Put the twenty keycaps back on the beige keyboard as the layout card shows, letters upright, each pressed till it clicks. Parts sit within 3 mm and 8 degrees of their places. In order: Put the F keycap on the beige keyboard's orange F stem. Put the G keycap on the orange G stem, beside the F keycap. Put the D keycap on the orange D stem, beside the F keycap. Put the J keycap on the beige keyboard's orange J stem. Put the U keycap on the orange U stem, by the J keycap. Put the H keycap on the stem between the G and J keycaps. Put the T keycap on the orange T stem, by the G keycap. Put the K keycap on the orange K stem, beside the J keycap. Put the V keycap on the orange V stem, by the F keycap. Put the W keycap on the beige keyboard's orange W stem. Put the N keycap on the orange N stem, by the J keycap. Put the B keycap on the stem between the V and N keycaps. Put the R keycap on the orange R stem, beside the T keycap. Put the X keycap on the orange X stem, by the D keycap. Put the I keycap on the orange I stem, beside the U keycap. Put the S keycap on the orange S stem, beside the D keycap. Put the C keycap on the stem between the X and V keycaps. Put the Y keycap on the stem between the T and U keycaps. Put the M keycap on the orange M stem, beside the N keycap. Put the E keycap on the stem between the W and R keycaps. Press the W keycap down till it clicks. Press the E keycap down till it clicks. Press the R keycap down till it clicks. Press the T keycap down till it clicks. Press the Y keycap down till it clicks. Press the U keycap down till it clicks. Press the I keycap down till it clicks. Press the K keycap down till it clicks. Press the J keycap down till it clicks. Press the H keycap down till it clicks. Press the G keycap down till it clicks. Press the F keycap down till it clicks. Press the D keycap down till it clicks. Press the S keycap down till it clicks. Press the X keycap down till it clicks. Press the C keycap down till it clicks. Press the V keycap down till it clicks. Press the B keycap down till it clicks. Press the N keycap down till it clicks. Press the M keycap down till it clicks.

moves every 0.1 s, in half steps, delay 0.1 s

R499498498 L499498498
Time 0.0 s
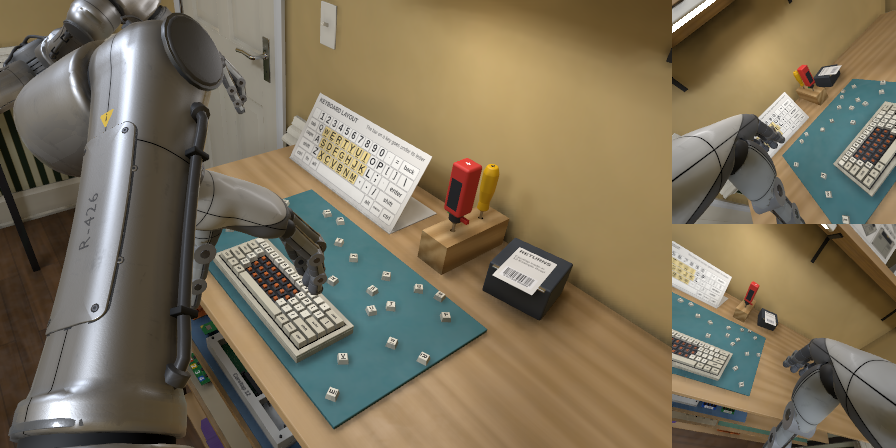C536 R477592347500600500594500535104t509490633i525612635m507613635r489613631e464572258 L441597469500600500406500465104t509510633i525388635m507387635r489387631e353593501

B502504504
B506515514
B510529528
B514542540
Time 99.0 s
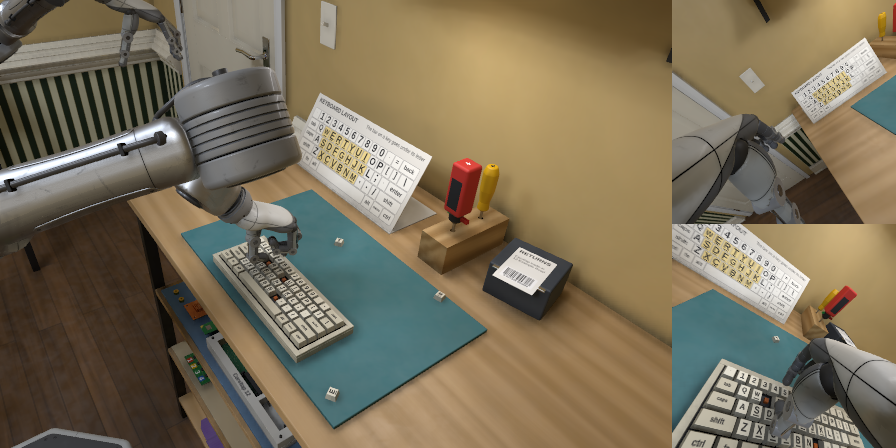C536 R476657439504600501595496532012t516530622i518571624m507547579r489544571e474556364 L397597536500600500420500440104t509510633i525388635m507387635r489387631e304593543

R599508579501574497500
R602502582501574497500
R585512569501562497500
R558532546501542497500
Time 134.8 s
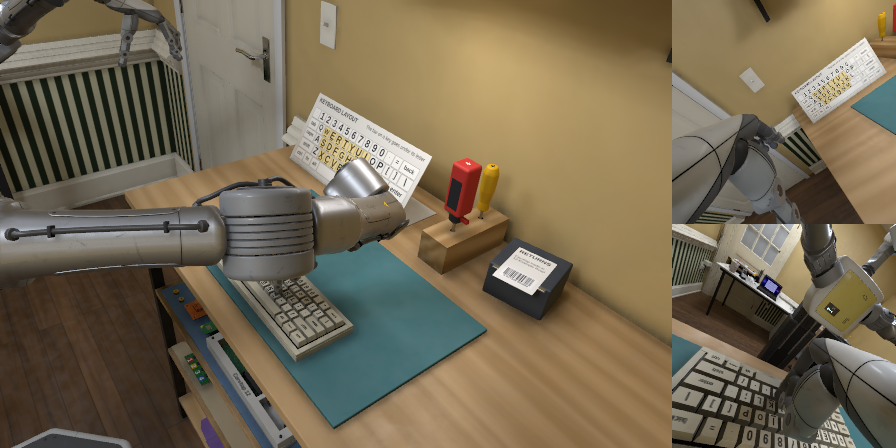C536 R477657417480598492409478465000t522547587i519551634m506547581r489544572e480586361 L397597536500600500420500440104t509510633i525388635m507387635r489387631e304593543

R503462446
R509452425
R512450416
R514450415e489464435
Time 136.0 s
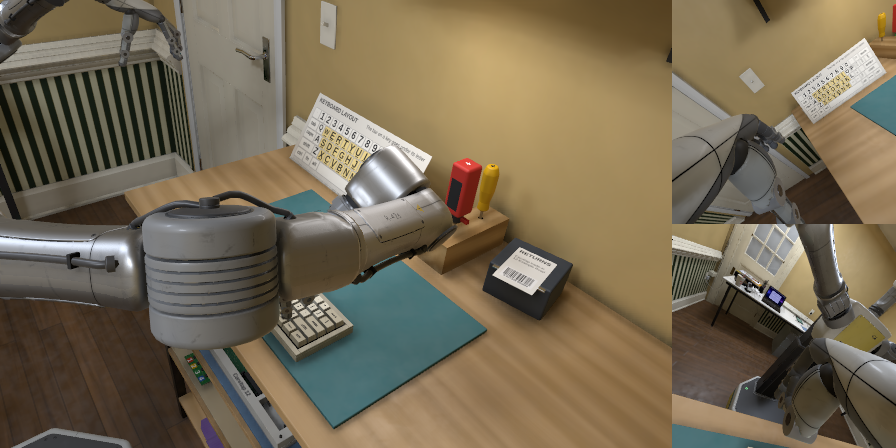C536 R484631377480598494409479465000t522547587i519551634m506547581r489544572e473568324 L397597536500600500420500440104t509510633i525388635m507387635r489387631e304593543

hold
hold
hold
hold
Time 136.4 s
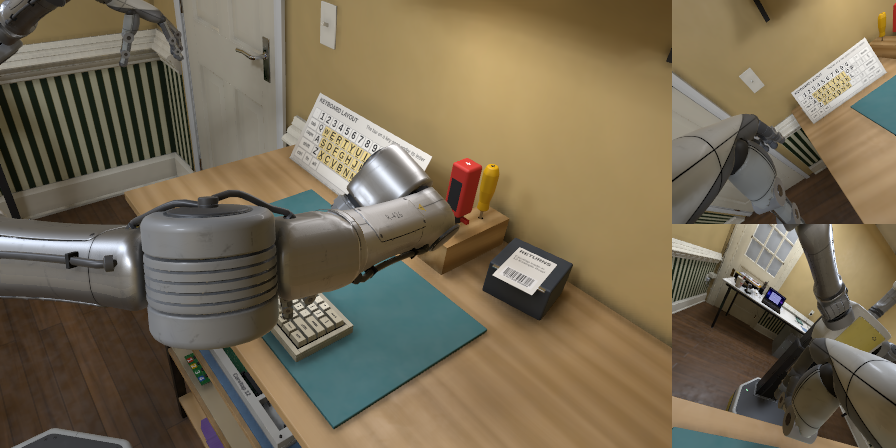C536 R485631376480598493409479465000t522547587i519551634m506547581r489544572e473568324 L397597536500600500420500440104t509510633i525388635m507387635r489387631e304593543

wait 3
R497498499t500501502i499504501
Rt498500516i499519504m500501511r500499505
Rt494483540i498539505m499510533r499501526
Rt488453544i503547502m499540549r498529553
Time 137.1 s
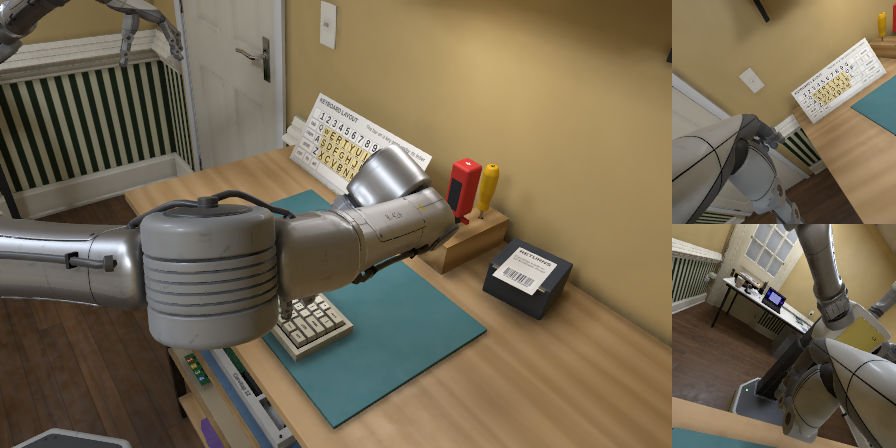C536 R485631376480598493409479465000t522548591i518555635m506547583r489543573e473568324 L397597536500600500420500440104t509510633i525388635m507387635r489387631e304593543

Rt489447528i505540498m500556541r498559552
Rt493461507i504523497m501546519r500559531
R497498499t497482498i504517496m501525503r501537506
Rm501514499r501519498
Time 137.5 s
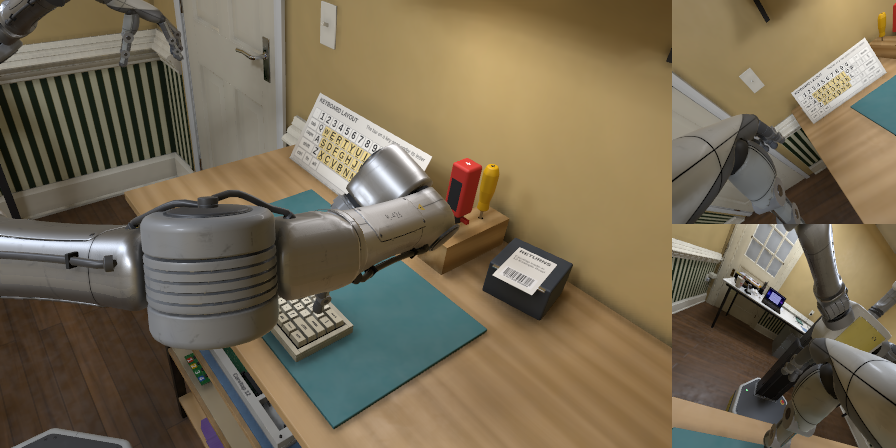C536 R485631376480598493409479465087t510497635i522601638m506599636r487594633e473568324 L397597536500600500420500440104t509510633i525388635m507387635r489387631e304593543

Rm500509500
hold
hold
hold
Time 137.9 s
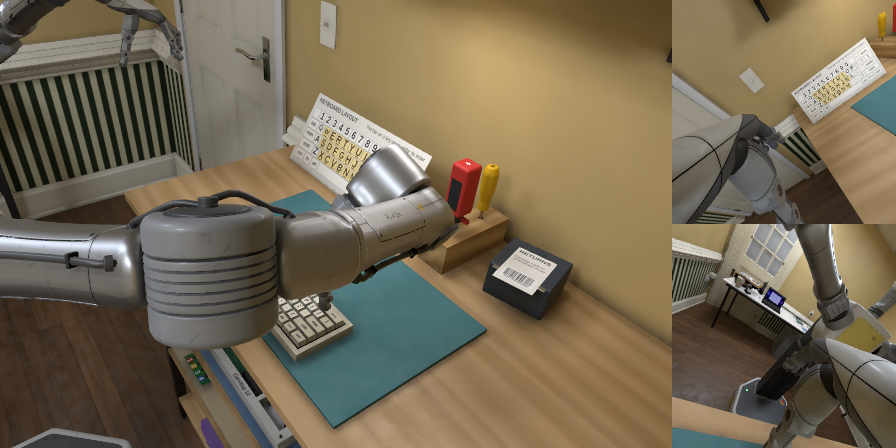C536 R484631376480598493409479465104t509490633i524609636m506612635r488613631e473568324 L397597536500600500420500440104t509510633i525388635m507387635r489387631e304593543

hold
hold
hold
hold
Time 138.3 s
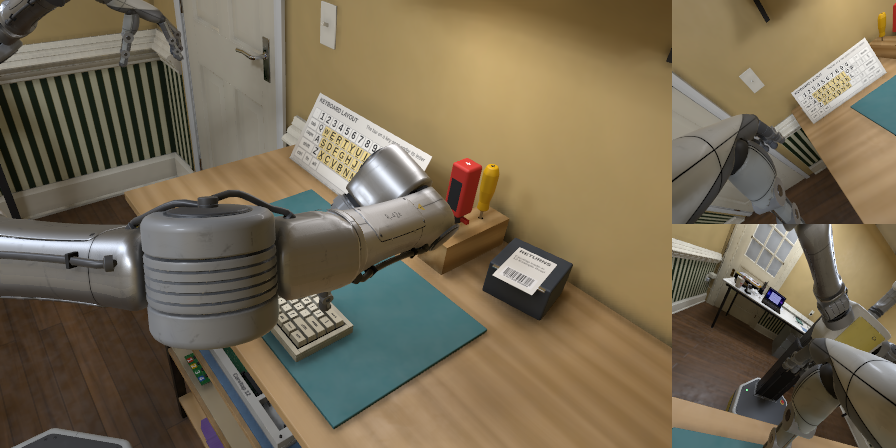C536 R484631376480598493409479465104t509490633i524609636m506613635r488613631e473568324 L397597536500600500420500440104t509510633i525388635m507387635r489387631e304593543

hold
hold
hold
hold
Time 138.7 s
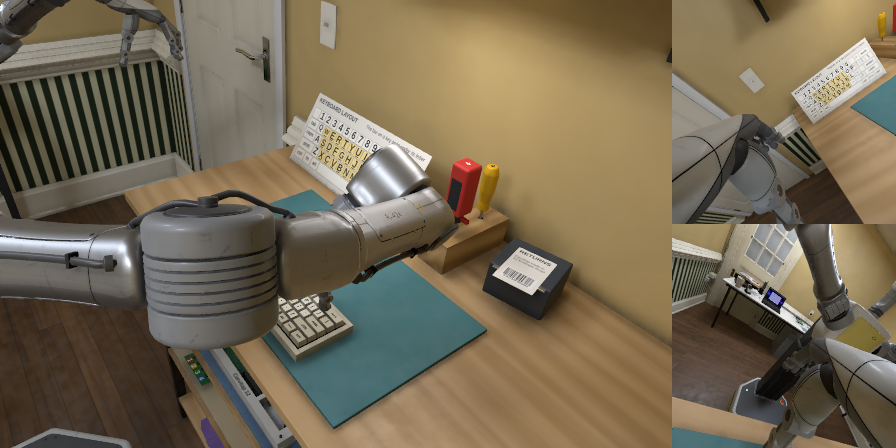C536 R484631376480598493409479465104t509490633i524609636m506613635r488613631e473568324 L397597536500600500420500440104t509510633i525388635m507387635r489387631e304593543

done
